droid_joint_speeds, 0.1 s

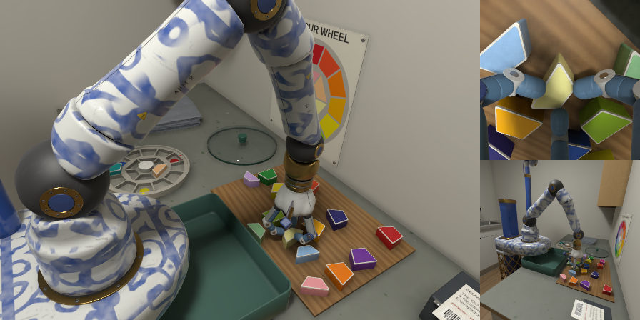R joints 12 43 11 114 -19 25 -84, 476 -23 35, 0 0 -100, -13 99 0, 29, tips 0 -23 132, 19 11 132, -19 11 132. Torso joints 583. Base. Camera 71 -413 614, 45 69 -56, 85 -53 3

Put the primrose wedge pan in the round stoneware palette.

[0.08, -0.20, 0.09, 0.03, 0.05, 0.17, -0.05, 0.90, 0.000, 0.000, 0.000, 0.000, 0.000, 0.000, 0.000, 0.000, 0.000, 0.000, 0.000, 0.000, 0.00]
